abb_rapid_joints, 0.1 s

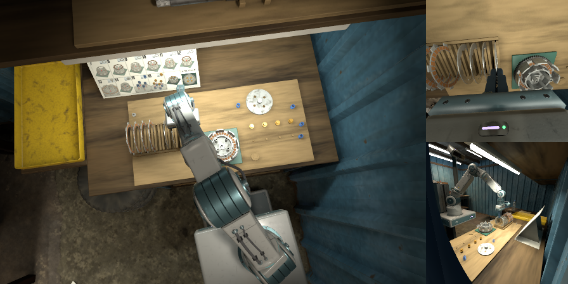R joints -28 33 -14 100 11 50 15, 549 161 142, -3 0 -100, -9 -100 0, 2. Torso joints 565. Base. Camera 284 122 1128, 18 -5 -98, -23 -97 0
MoveAbsJ [-28.1,33.4,-13.6,99.7,10.5,49.8,15.0], vmax, fine, tool0;
g_MoveTo 1.5;
Set_torso [564.6];
Set_base [0.0,0.0,0.0];

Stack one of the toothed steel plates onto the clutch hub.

MoveAbsJ [-31.0,30.9,-15.7,98.2,6.4,53.9,17.8], vmax, fine, tool0;
g_MoveTo 0.0;
